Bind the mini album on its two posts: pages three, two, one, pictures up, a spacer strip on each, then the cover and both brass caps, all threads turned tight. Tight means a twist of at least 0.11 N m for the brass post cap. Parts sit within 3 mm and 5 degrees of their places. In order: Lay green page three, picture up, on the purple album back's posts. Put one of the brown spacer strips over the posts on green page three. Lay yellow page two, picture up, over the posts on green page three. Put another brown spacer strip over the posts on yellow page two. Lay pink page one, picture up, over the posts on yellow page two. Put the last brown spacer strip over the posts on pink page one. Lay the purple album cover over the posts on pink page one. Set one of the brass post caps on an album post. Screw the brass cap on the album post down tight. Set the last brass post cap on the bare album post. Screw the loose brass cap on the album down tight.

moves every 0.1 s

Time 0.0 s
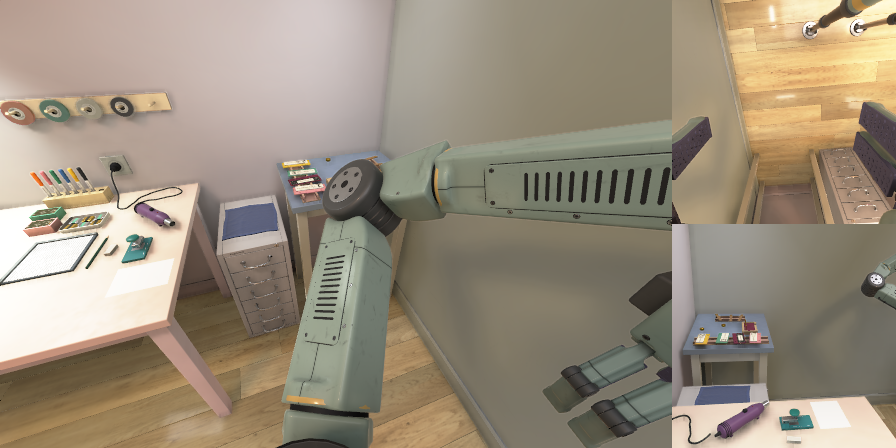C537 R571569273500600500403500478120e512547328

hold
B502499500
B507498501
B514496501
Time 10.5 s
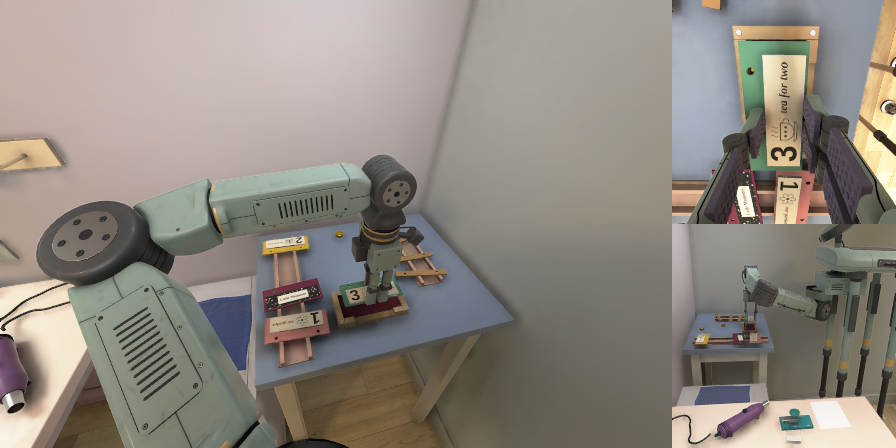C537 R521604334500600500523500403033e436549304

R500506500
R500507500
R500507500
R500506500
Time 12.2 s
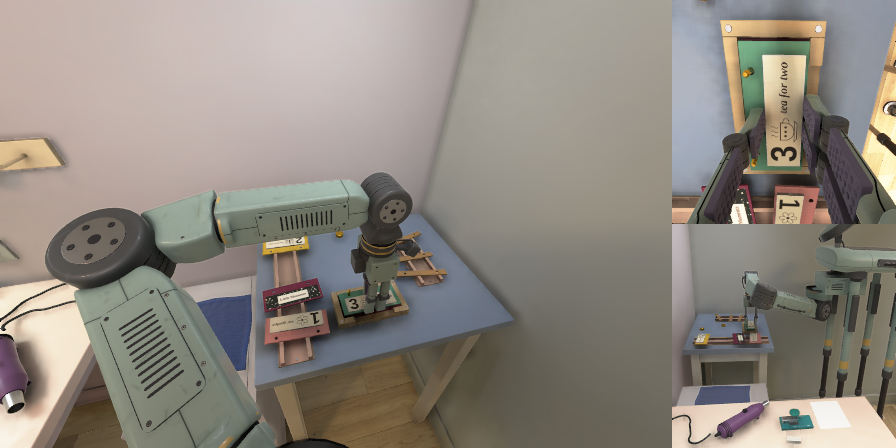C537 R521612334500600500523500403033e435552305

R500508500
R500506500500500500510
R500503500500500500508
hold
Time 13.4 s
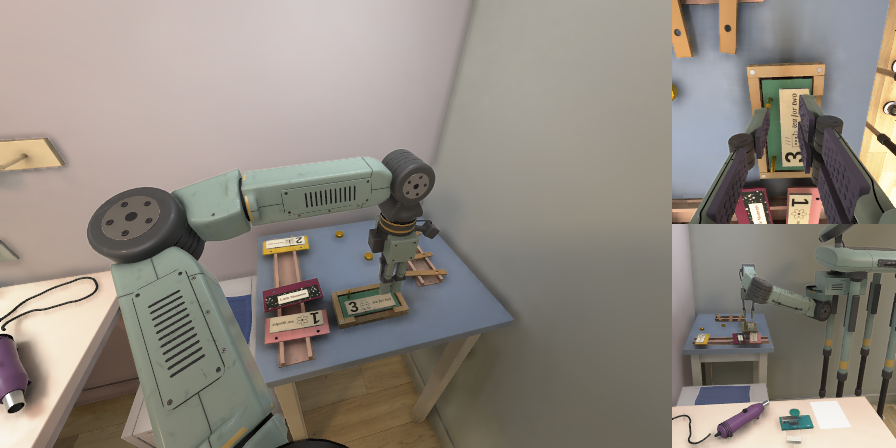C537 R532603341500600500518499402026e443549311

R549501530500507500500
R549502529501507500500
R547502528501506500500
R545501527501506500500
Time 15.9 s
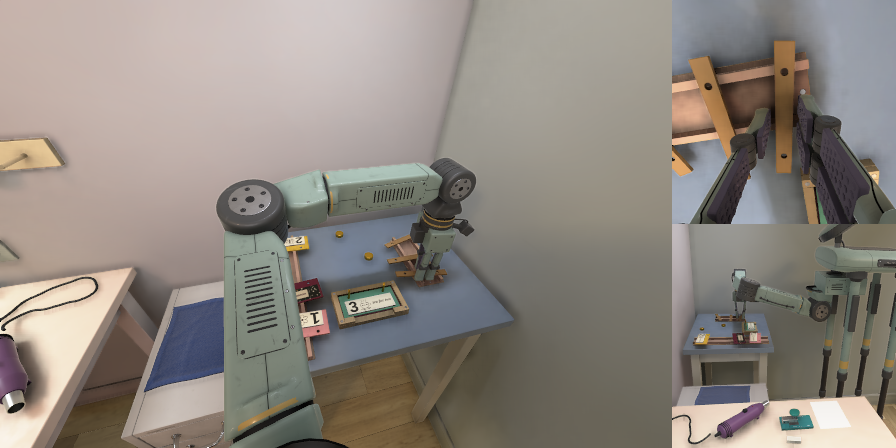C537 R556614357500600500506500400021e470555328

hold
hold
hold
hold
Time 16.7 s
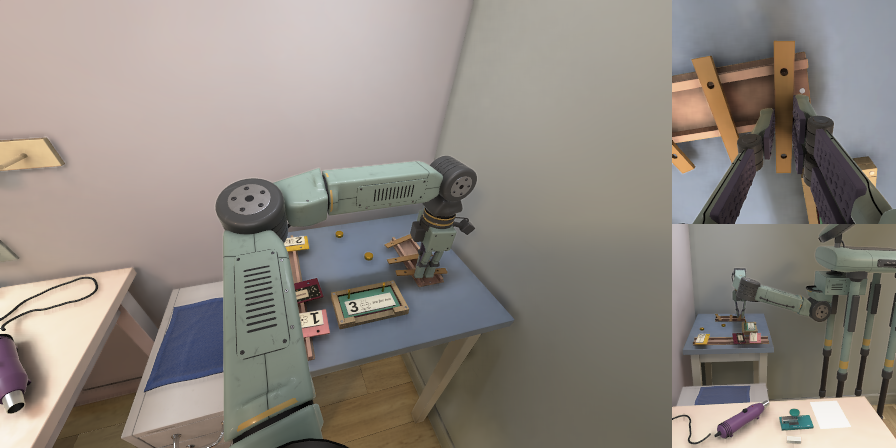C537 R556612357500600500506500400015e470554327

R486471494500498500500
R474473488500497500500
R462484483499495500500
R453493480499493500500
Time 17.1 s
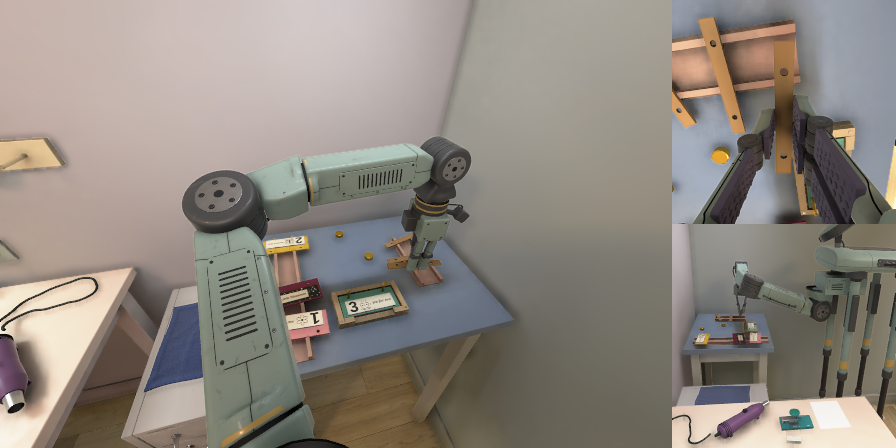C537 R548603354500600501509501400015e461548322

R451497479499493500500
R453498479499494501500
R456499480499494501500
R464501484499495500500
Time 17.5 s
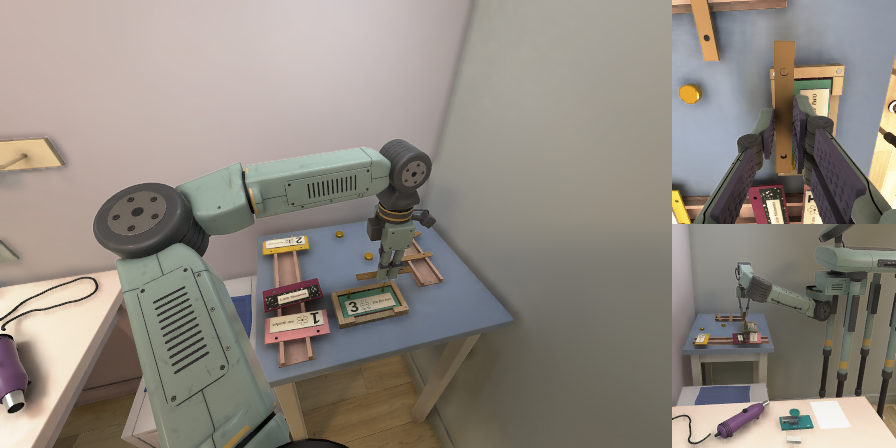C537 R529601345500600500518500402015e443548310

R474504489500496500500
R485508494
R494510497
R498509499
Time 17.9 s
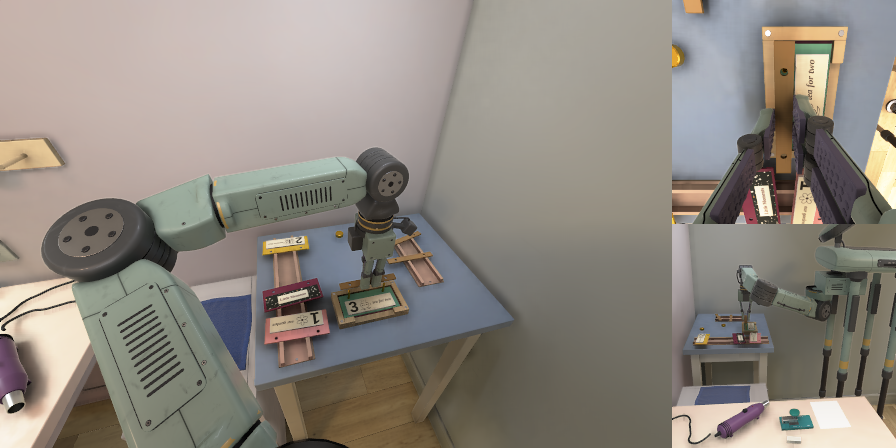C537 R519603341500600500523500403015e436549305

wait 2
R500500500
hold
R500501500
R500503499
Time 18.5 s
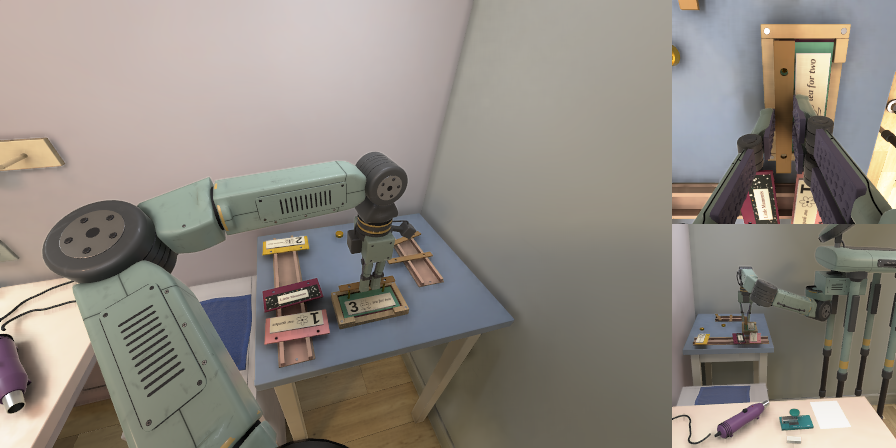C537 R519605341500600500523500403015e436550305

R500505499
R500506500
R500506500
R500506500
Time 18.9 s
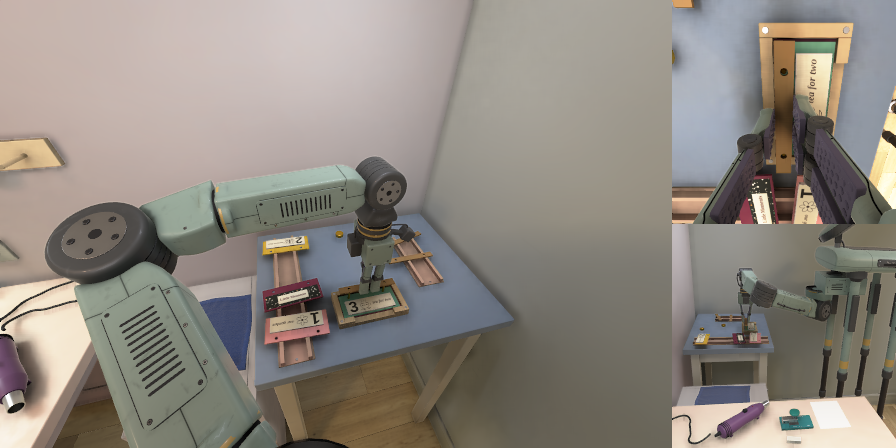C537 R519607341500600500523500403015e436551305

R500505500
R500503500
R500502500
R500502500
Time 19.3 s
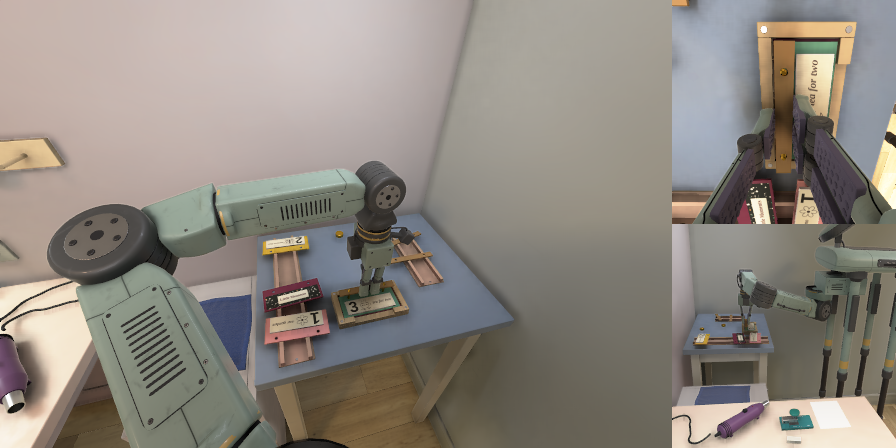C537 R519609341500600500523500403015e436551305

R500502500
hold
hold
hold
R500504500
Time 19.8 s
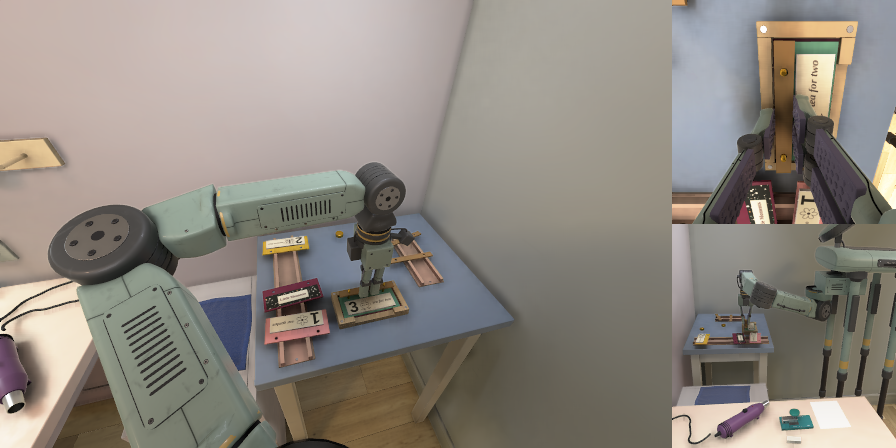C537 R519610341500600500523500403015e436552305

R500507500
R500508500
R500507500500500500510
R500504500500500500508
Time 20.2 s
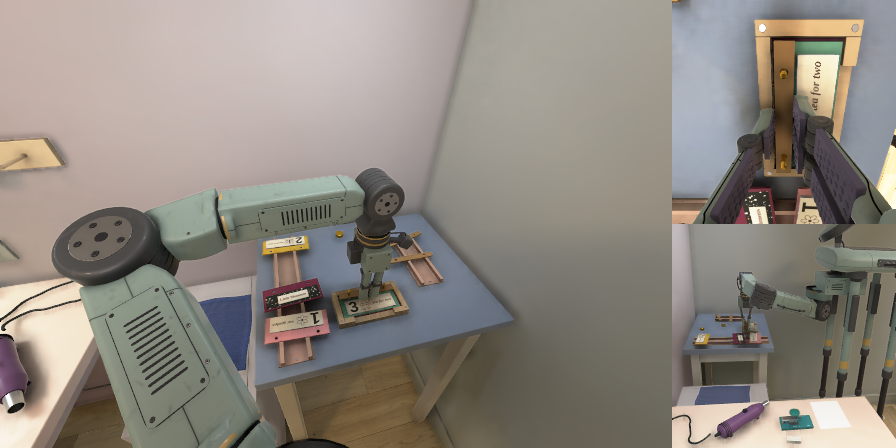C537 R519612341500600500523500403016e436553306

hold
hold
R500499500
R500491500
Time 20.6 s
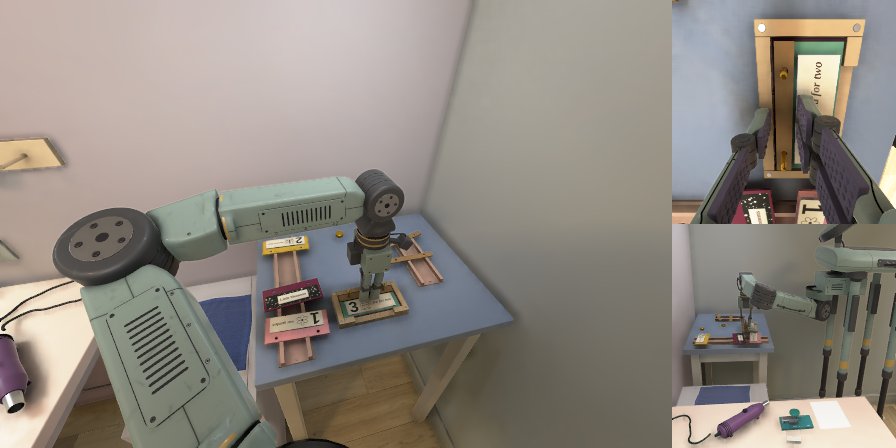C537 R519613341500600500523500403023e436553306

R499482501500498500521
R491477507500486500500e498490493
R481478514500472500500
R471487521499458500500
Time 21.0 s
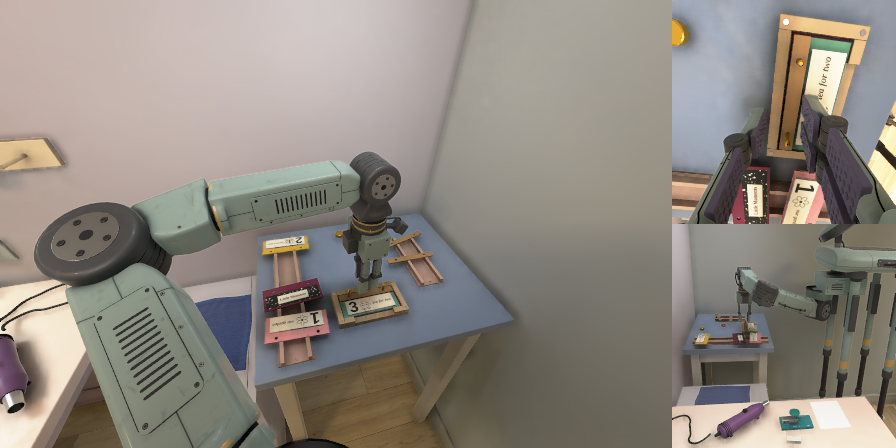C537 R516605344500600500540500408036e435549303

R465494525499449500500e489501488
R463500527500445500500e489506490
R463501528500445501500e492498489
R463500527500445501500e495493489
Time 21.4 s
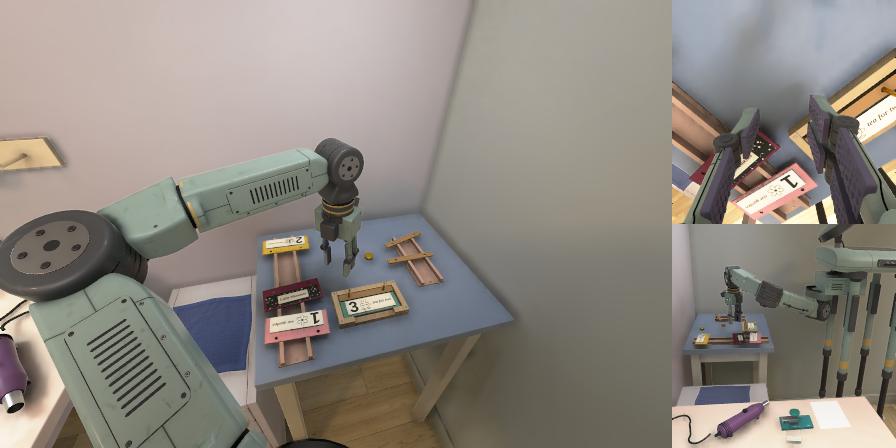C537 R501603354500600499592499461044e431548298

R464499527500445501500e494504495
R463500527501445500500e495504496
R464501527501446501500e498497496
R463500527500445501500
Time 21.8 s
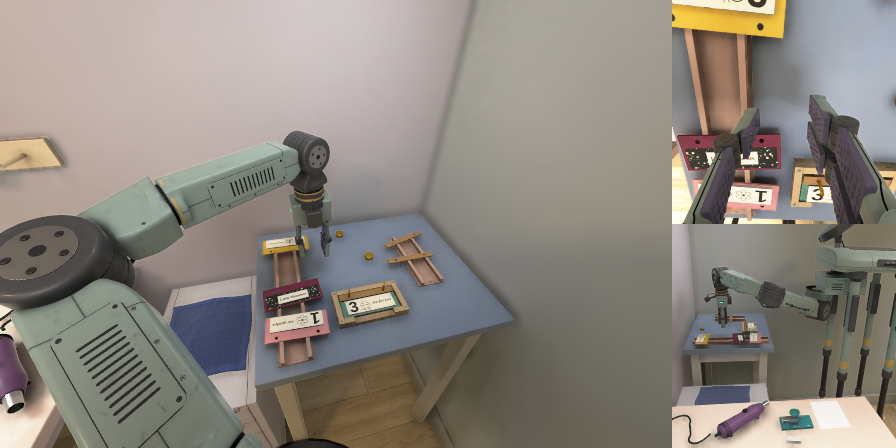C537 R486603366500600500593500537044e429548296

R463500528500444500500e501500501
R463500527501445501500e500507504
R464500526500446501500e502505505
R466500525500448501500
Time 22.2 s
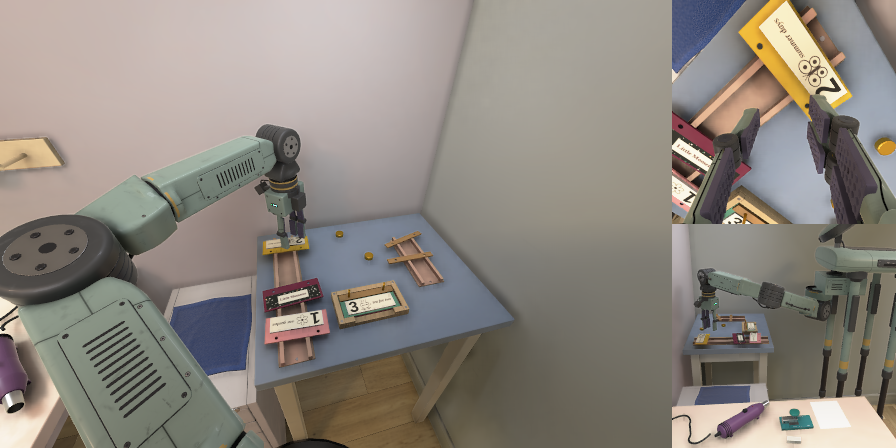C537 R470603377500600499538500593044e430549297

R469500524501452501500
R477500518501464501500
R484499512501475500500
R492500506500487500500
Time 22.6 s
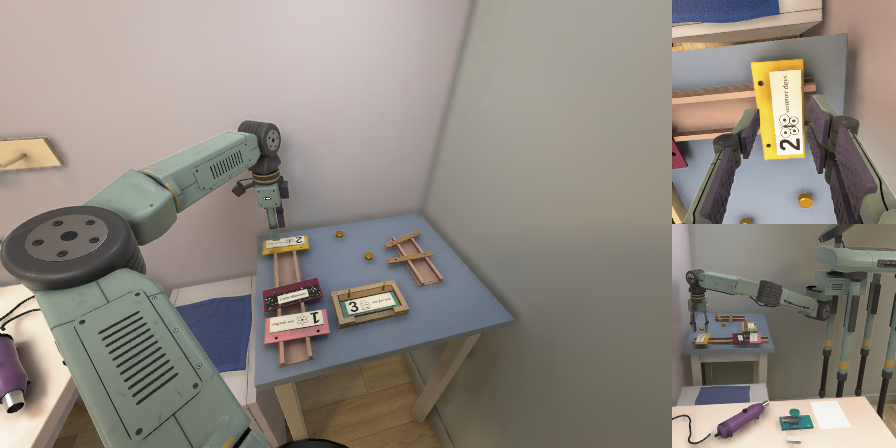C537 R460603385500600500484501599044e432548299

hold
hold
R500500500
R501500500
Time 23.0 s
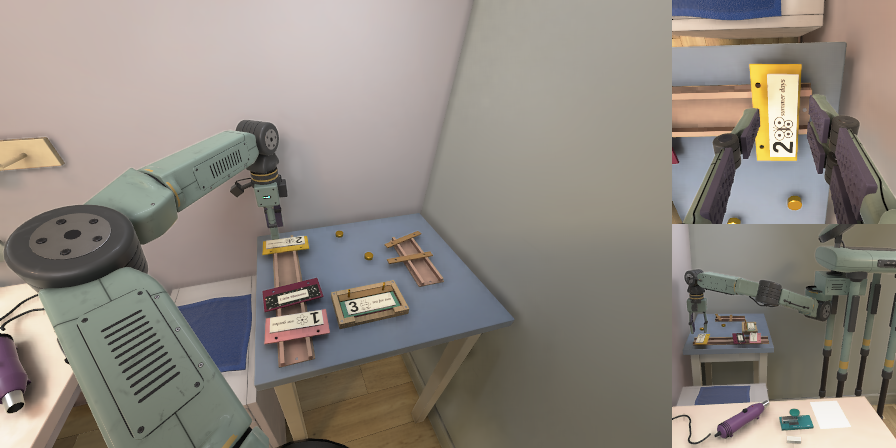C537 R459603385500600499480501598044e432548299

R505505501
R509511502
R512516502
R512517501
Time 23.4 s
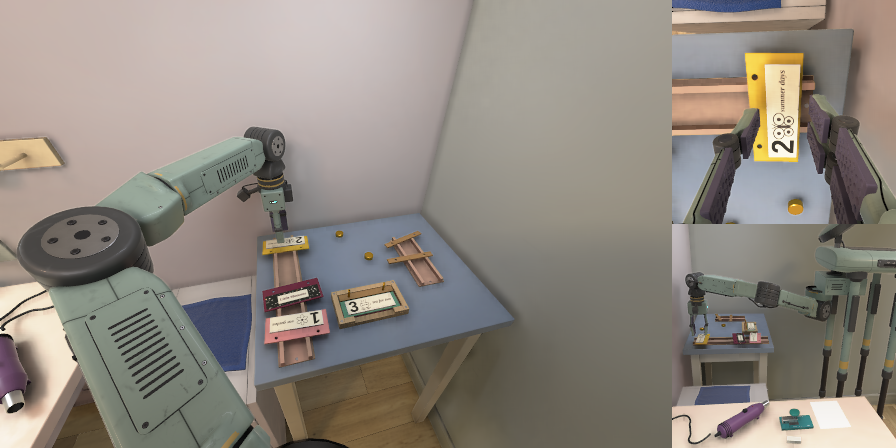C537 R463608386500600499480501598044e433549301

R509514501
R505512501
R502510500
R501509500501500500481
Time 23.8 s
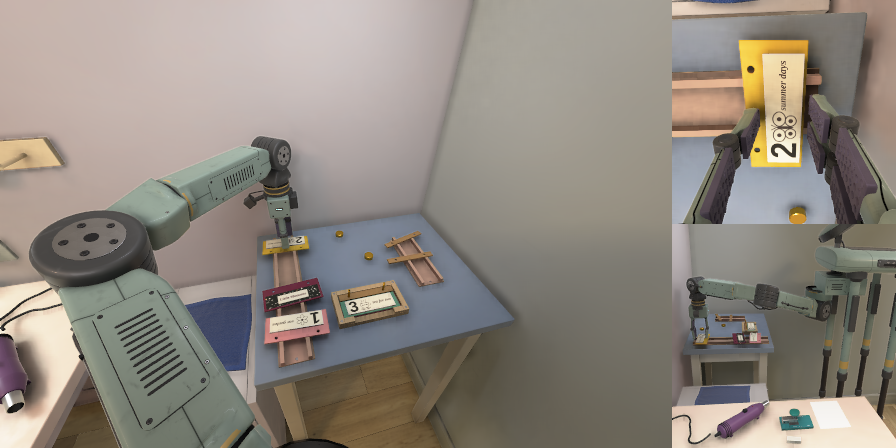C537 R465613386500600499480501598044e433551302

R500505500
R500502500500500500500
hold
hold
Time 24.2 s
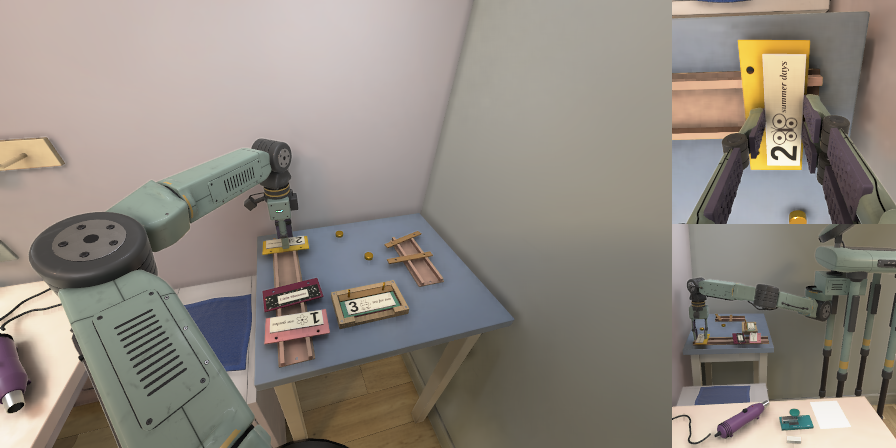C537 R465613386500600500480500598034e432552302

hold
hold
hold
R500499500500500500490
R500492500
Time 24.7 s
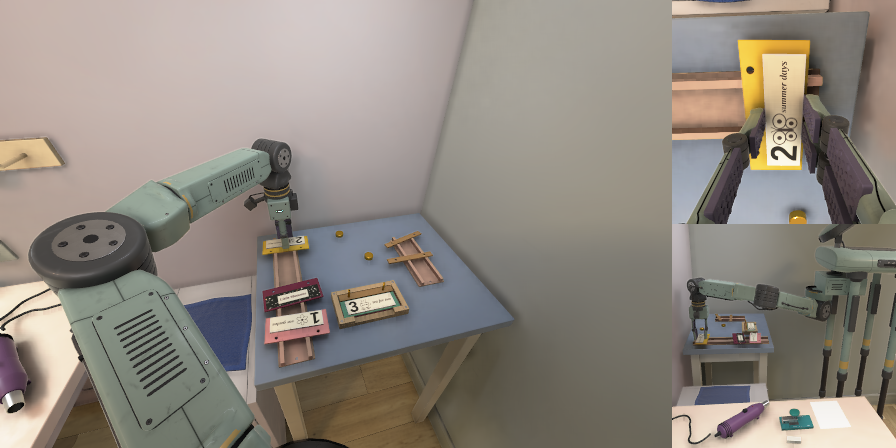C537 R465613386500600500480500598033e432552302

R501482499500502500500
R508472492500513500500
R517470484500527500500
R526479476500541500500
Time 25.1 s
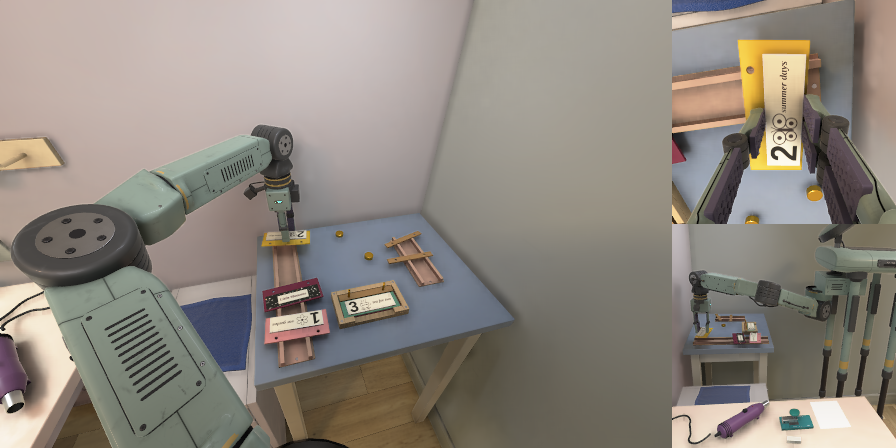C537 R468604383500600500499500600033e433547300

R531491471499550500500
R533499469499554500500e492508495
R534500469499554500500
R535500468499555499500
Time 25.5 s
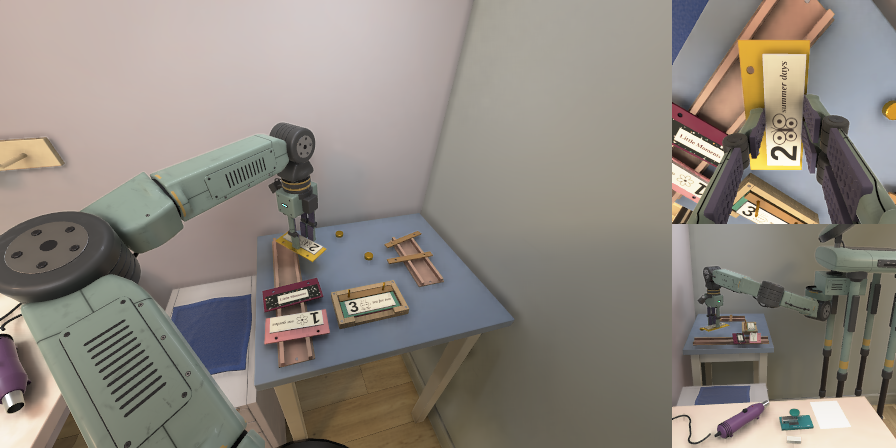C537 R481601371499600500566500575033e430549297

R535499468499556499500
R535499468500556499500
R534499469500555500500
R534499469499554500500
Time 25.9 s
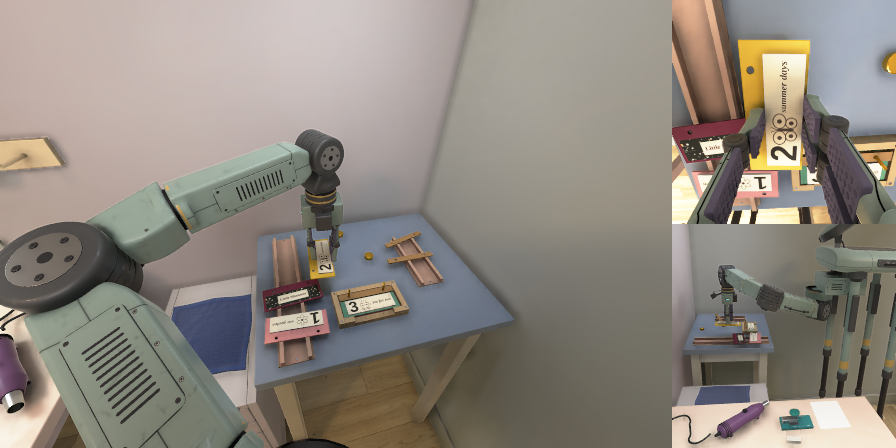C537 R495601358500600501600500506033e429552297

R535499468499555500500
R534499468499555500500e506516515
R534499469499554500500e507505512
R534500470499553499500e511496511
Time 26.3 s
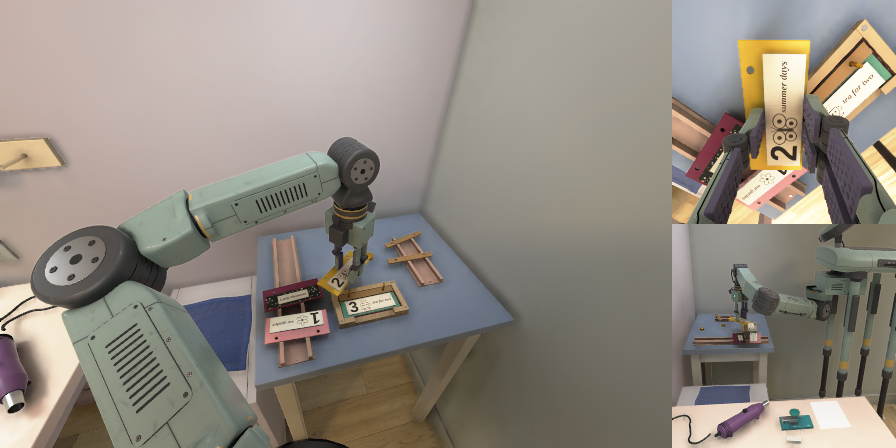C537 R510601344500600500574501433033e431556302

R530500473499548500500e511496511
R524502478500539499500e509506512
R517505485500527499500
R508509492499514500500
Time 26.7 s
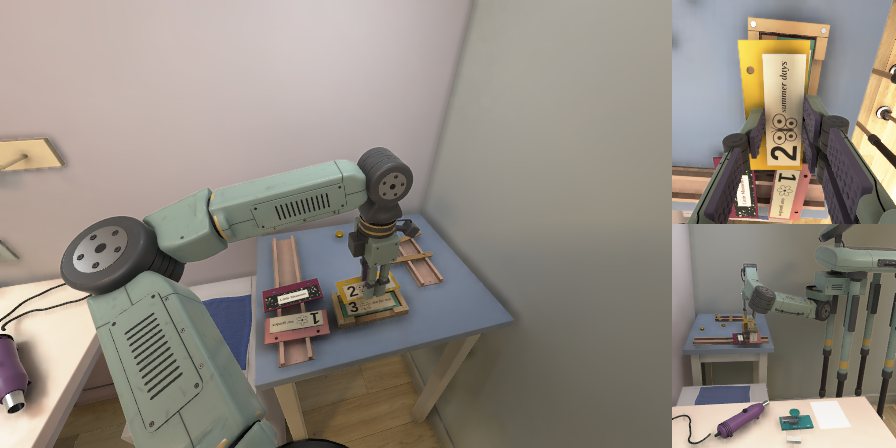C537 R519601336500600501531500405033e435557307

R503510497
R500507499
R500503500
hold
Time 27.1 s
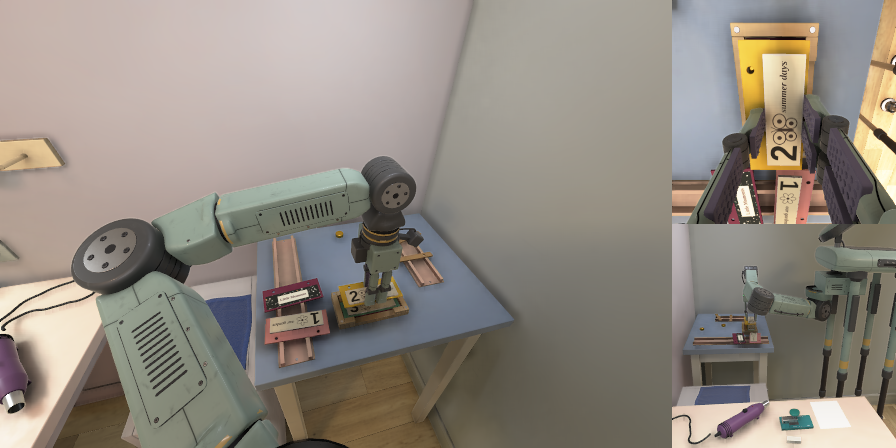C537 R521604334500600500523500403033e436558308

hold
R500501500
R500503500
R500506500
R499507500
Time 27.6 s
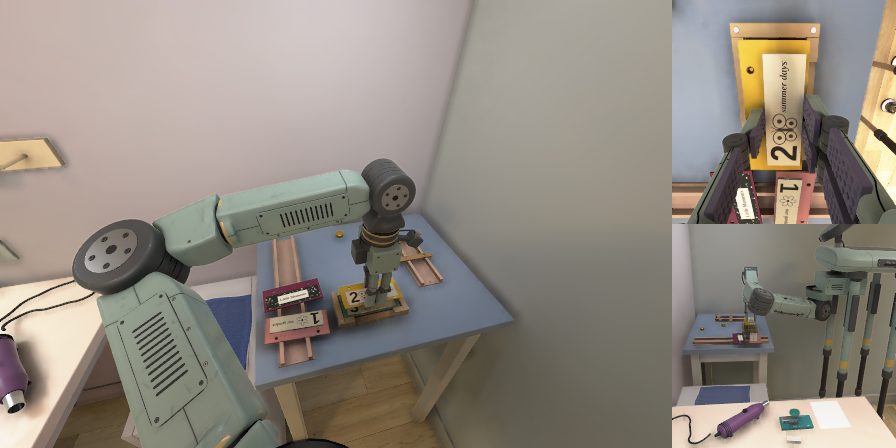C537 R521606334500600500523500403033e436559308

R499506500
R500505500
R500504500
R500503500
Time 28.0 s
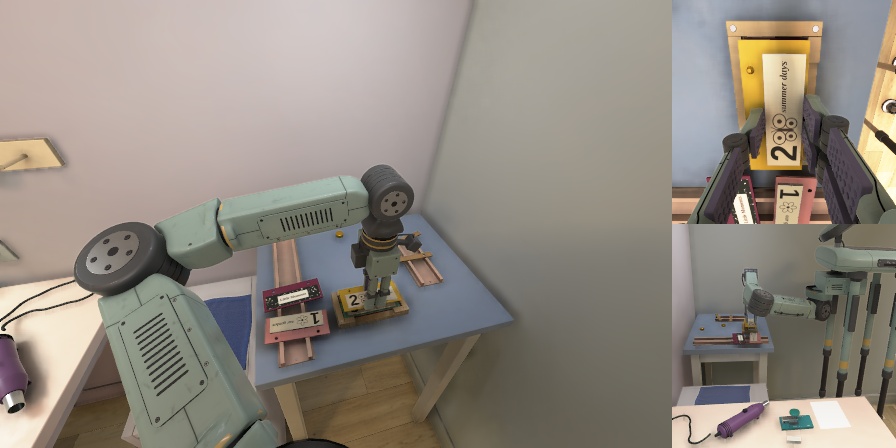C537 R520608334500600500523500403033e435560308

R500502500
R500502500
hold
hold
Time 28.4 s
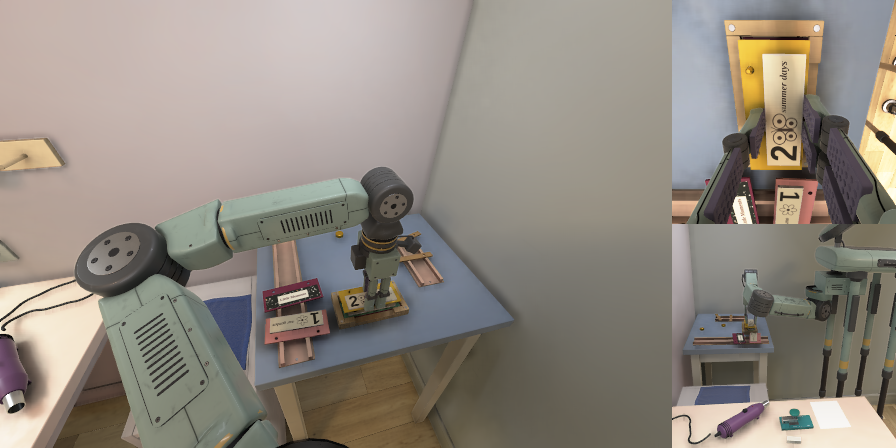C537 R520609334500600500523500403033e435560308

hold
R500504500
R500508500
R500509500
R500506500500500500510
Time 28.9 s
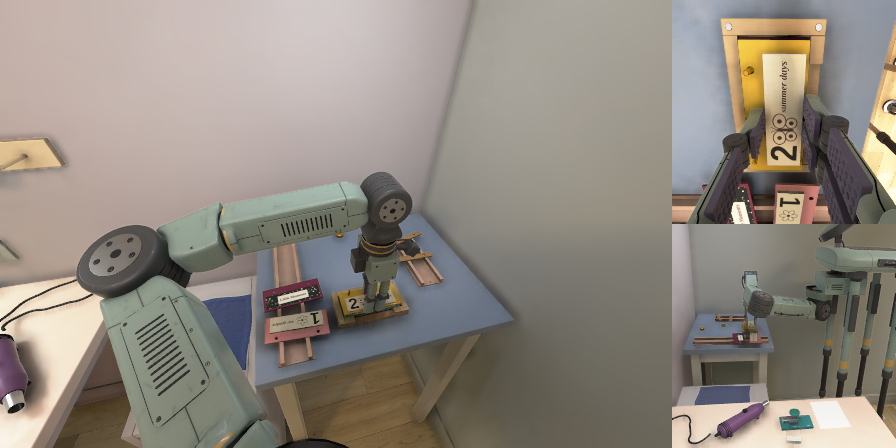C537 R520611334500600500523500403033e435562308

R500503500500500500508
hold
hold
R500499500
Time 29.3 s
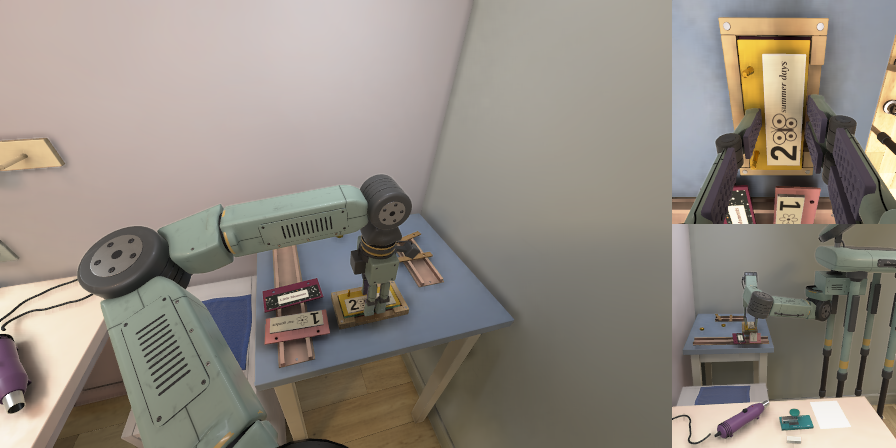C537 R520612334500600500523500403041e435562308

R500492500
R501484501500500500485
R509479509
R518481519
